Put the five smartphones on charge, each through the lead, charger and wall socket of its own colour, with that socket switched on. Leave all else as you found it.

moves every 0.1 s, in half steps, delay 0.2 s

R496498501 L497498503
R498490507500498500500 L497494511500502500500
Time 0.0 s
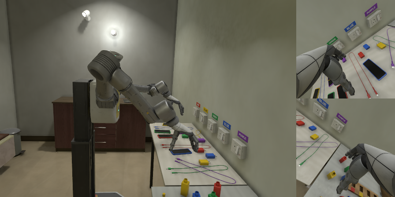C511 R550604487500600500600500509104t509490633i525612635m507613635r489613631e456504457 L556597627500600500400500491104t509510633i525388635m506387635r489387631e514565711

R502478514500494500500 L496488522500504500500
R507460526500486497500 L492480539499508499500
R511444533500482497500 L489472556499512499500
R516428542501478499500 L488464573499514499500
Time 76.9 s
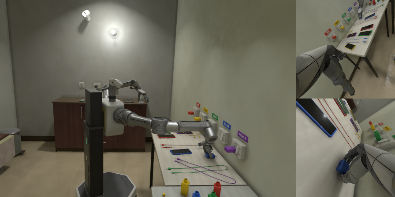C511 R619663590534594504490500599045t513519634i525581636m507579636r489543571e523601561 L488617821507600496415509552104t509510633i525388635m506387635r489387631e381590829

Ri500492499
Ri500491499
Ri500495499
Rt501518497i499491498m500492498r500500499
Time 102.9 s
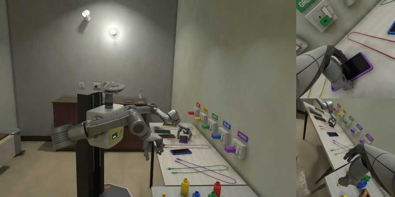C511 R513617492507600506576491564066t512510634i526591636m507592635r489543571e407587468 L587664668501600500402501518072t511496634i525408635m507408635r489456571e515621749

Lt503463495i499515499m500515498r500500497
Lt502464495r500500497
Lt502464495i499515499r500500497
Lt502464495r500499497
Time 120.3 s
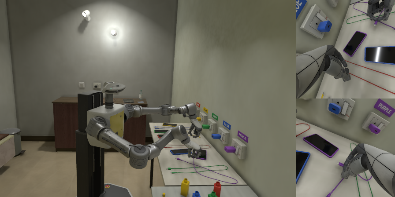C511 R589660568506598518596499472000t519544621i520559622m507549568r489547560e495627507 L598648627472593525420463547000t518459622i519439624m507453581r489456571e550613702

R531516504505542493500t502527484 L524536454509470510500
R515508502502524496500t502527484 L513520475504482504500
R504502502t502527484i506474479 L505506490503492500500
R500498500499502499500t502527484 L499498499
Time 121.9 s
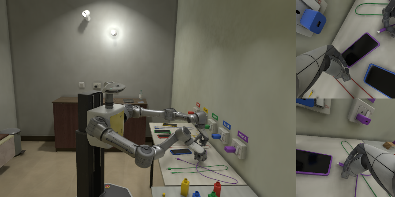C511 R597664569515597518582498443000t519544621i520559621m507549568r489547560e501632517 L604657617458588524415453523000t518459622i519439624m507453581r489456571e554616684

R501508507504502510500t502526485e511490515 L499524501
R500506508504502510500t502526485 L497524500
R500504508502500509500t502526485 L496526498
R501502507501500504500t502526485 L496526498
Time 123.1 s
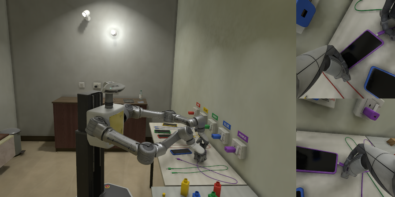C511 R597667573506598520582507443000t519544621i520559621m507549568r489547560e504630522 L605664617461589522413456525000t518460622i520445621m507453580r489456571e553620685

R507498499500468500500t502526485 Li497485507
R508500500500466500500t502526485 Li497484507
R510500502500470500500t502526485 Li497483507
R506498503500480500500t502526485 Li497482507
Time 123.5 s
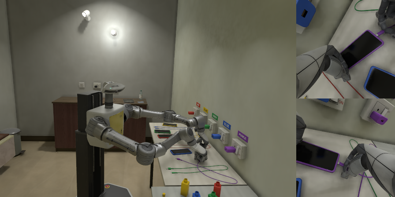C511 R598667573501598521592507462000t519544621i520559621m507549568r489547560e503630519 L605664617461589522413456525000t518460622i520444622m507453580r489456571e553620685

Rt502526485 Li497481507
Rt502526485 Li497480507
Rt502526485 Li496479507
R501500504t502526485 Li496478507
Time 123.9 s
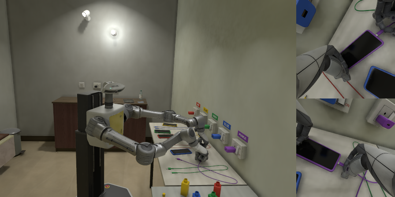C511 R599667573500598521595507470000t519544621i520559621m507549568r489547560e502629519 L605664617461589522413456525000t518460622i520444622m507453580r489456571e553620685

R503500503500494500500t502526485 L493536501i496478507
R503500503500490500500t502526485 L493546501i496477507
R503500506501492501500t501526485 L490548501i496475508
R504500510t502526485 Li495473509
R505502514t502526485i507473478 L490546501i495472509
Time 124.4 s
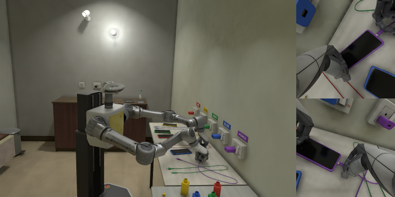C511 R599667573499598520596507474000t519544621i520559622m507549568r489547560e502629519 L605664617462590522413457525000t518460622i520445621m507453580r489456571e553621685

R505502517t501526485 Li495471509
R506500519t501526485 L490546501i495469509
R506500522t501526485 Li495468509
Rt501526485 Li495467510
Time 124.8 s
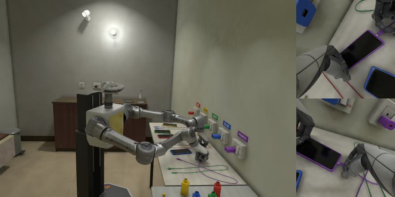C511 R599667573498598521596507474000t519544621i520559621m507549568r489547560e503629520 L605664617463590522413458525000t518460622i520445621m507453580r489456571e553621686

Rt503527484i506475481 Li495466510
Rt503527484 Li494465509
Rt503527484
Rt503527484
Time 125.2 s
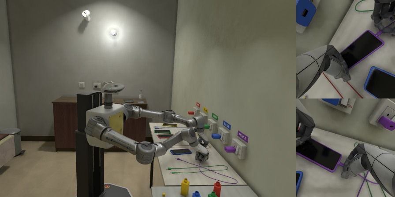C511 R600667574498598521596507474000t519544621i520559621m507549568r489547560e503629520 L605664617463590522413458525000t518460622i520445621m507453580r489456571e553621686

Rt503527484 L490548501
R505502517500496500500t503527484 L490550501
R505502520t503527484
R501502501500502500500t503527484 L504504502500500500500
Rt503527484 Li495465510
R501502501t503527484 L501510504
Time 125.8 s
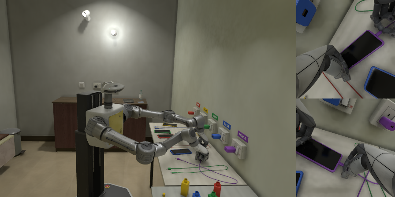C511 R600667574499598521596507474000t519544621i520559621m507549568r489547560e503629520 L606663617464591521412460525000t518460622i519440623m507453581r489456571e553621686

Rt503527484 Li496476506
Rt503527484 Li496478506
Rt503527484 L497530506503500506500i497480505
Rt503527484 L496552504
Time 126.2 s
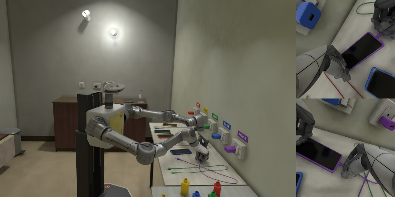C511 R600667574499598521596507473000t519544621i520559621m507549568r489547560e503629520 L606662617465591521412460525000t518459622i518434625m507453581r489456571e553620687

Rt503527484 L496560504i497481506
R503502506t503527484 L491556505i496480509
R505502509t503527484 Li496478510
R505504512t503527484 Li496478510
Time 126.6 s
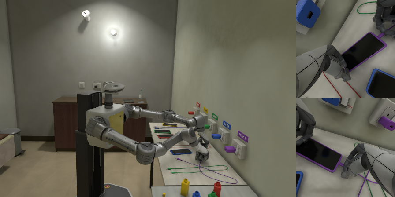C511 R600667574499598521596507473000t519544621i520559621m507549568r489547560e503629520 L607664617466592519411462525000t518459622i519440621m507453580r489456571e553622687

R503502500t503527484 L503502500500500500500t500502500i496476509
Rt503527484
Rt503527484 Li497477507
Rt503527484 Li497482505
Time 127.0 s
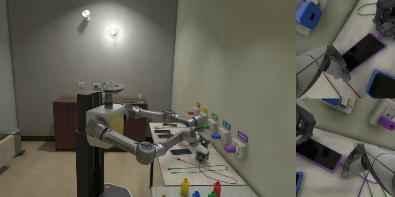C511 R601667574499598521596507473000t519544621i520559621m507549568r489547560e503629520 L609663616468593518410464525001t518461622i518434625m507453580r489456571e553621687

Rt503527484 Li497484505
R499502501t502523487i505478484
Rt501510495i502490494 Li498486504
Rt500499500i500500501 Li498487504
Ri500501500 Li498488504
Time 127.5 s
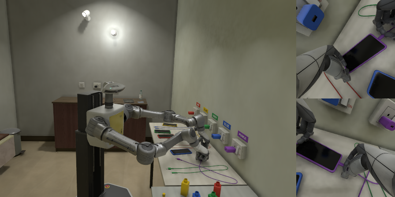C511 R600667574499598521596507473000t519544621i520559621m507549568r489547560e503629520 L608662616468593519410464525002t518461622i518433626m507453580r489456571e553621687

Li498489504
Rt500499500i500501500 Li498490503
Rt500498500i500502500
Rt499493500i499506500m500499502r500499502 Li498491503
Rt499493501i499508501m500499506r500499505 L496514504i498492503
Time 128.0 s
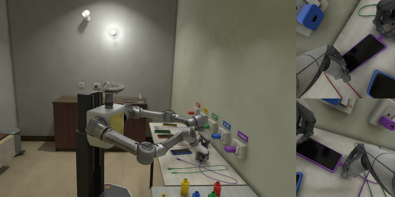C511 R600667574499598521596507473000t518542621i520561622m507549568r489547560e503629520 L608663616468593519410464525002t518461622i518434625m507453580r489456571e553621687

Ri499505502m500500506r500499506
Ri499503502m500500507r500499506 Li498493503
Ri499503502m500500506r500499505 Li499494503
R499502496t500499500i499503502m500499504r500498504
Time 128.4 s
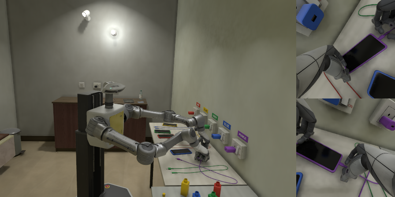C511 R600667574499598521596507473006t517535622i519566622m507548574r489545566e503629520 L608663616468593519410464525002t518461622i518434625m507453580r489456571e553621687

R497502494m500500502 Li499495503
R497502494i499504502m500500502
R498494491r500500501 L496504504i499496503
R496482487i499504502 L496490504i499496503
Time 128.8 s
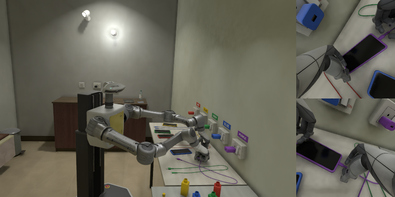C511 R600667573499598521596507473007t517534622i518567623m507547579r489543571e503629519 L609663616468593519410464525001t518461622i518434625m507453580r489456571e553621687

R495464483 L497468503i499497502
R493450477500498500500i500498500 L496444504501502501500i499499500
R474450462497488500500i501497499 L482432519497514497500i501505497
R451460442494476500500 L465434542493528490500i501505497
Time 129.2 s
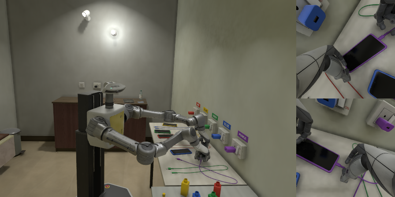C511 R600662571498598521596507473009t517534622i518571625m507547580r489543571e502626517 L609659617467592519411462525003t518461622i518431627m507453580r489456571e553618687

R433476429492466500500e448484418 L451436566488542487500i501504498
R426486421489460499500 L444436581484552485500
R422494417490458501500 L442434588482556486500
R419498417492460500500 L440436589481556488500
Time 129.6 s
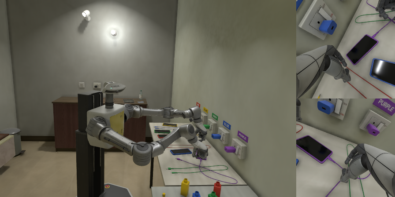C511 R590655558496599515599505491008t517534622i519568624m507547580r489543571e492622500 L602645627479596520417472548001t518461622i519436624m507453580r489456571e548614708

R421500415493460498500 L440438589479556489500
R419500414492460497500 L440438589478556490500
R419500414492458497500 L442436591476556495500
R421500415492460497500 L443436589476556497500
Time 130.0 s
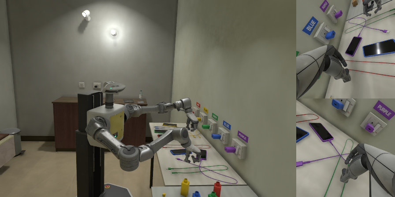C511 R573654540495600506598504520008t517534622i519568624m507547580r489543571e474621484 L590632645496599511442489580000t518461622i519436624m507453580r489456571e532609734

R430500426493464498500 L452444578479550500500
R444500441496472498500 L463456563483540502500e451474539
R466502463497482500500e465486483 L478472539489524502500e476488519
R487500485 L489486515e496500504
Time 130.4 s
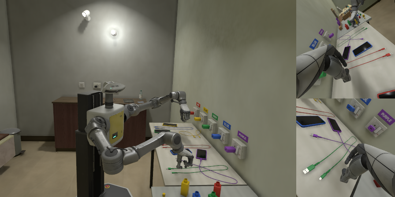C511 R558654523497600499589503546008t517534622i519568624m507547580r489543571e457618474 L579620662501600496475504597000t518461622i519436624m507453580r489456571e517602748

L497498503
hold
hold
hold
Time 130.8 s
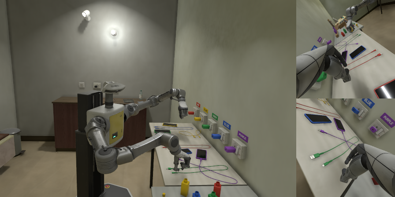C511 R556654520497600498586503551008t517534622i519568624m507547580r489543571e456616473 L577618665500600492482508598000t518461622i519436624m507453580r489456571e516601749

hold
hold
R499500501
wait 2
R497498500
B500501502
B497504512
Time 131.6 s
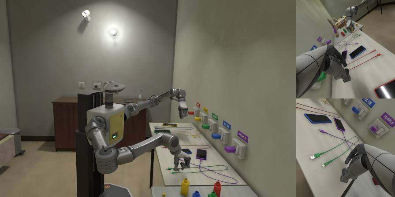C511 R556655520497600498586503550008t517534622i519568624m507547580r489543571e456616473 L577618665499600492482508598000t518461622i519436624m507453580r489456571e516601749

B493509528
B489513544
B486517556
B483520565
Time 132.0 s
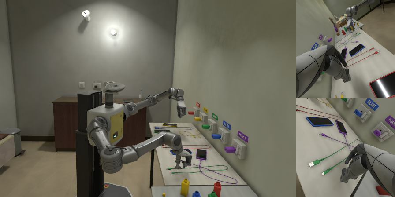C511 R562655534497600498582503557008t517534622i519568624m507547580r489543571e466616480 L573618680500600493475507597000t518461622i519436624m507453580r489456571e505601760

B482521570
B482521571
B483520567
B485518559
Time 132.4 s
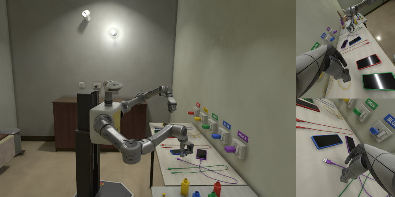C511 R572654576498600497569503572008t517534622i519568624m507547580r489543571e489616503 L554618721502600492456508590000t518461622i519436624m507453580r489456571e472601785

B488514547
B492509532
B496504516
hold
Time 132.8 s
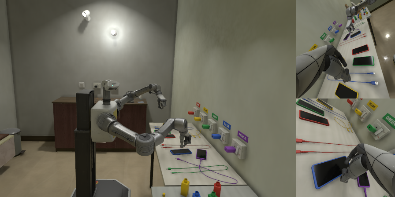C511 R574654606498600497558504581008t517534622i519568624m507547580r489543571e503616522 L535618747503600492444508582000t518461622i519436624m507453580r489456571e446602799

hold
hold
hold
hold
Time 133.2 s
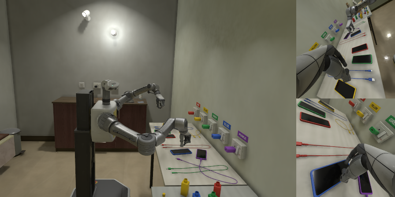C511 R575655607498600497558503582008t517534622i519568624m507547580r489543571e503616523 L535618748503600493443507582000t518461622i519436624m507453580r489456571e444602799

hold
hold
R493498477t500498501i500501500
R484498452
R474498421
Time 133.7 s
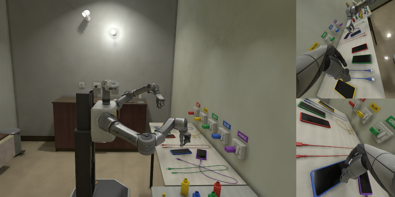C511 R574655607498600497558503582008t517534622i519568624m507547580r489543571e502616522 L535618748503600493443507582000t518461622i519436624m507453580r489456571e444601799

R470498398i499500500
R467500389
R468502396
R477508421
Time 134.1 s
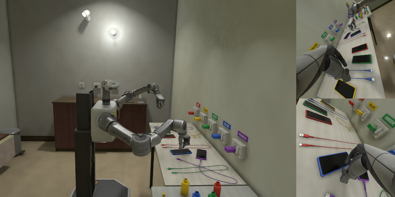C511 R569654589499600497558503582010t517532623i518569624m507547580r489543571e489613510 L535618748503600493443508582000t518461622i519436624m507453580r489456571e444601799

R484510447
R491508473501500501500
hold
hold
